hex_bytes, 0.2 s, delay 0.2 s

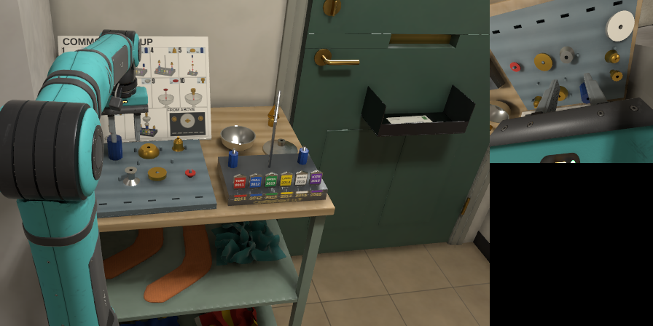R -238 672 1061, 1 100 0, -96 1 -26, 45. Camera 1590, 5 57 82, 100 -8 0

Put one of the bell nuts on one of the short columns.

7DE975905800800800973
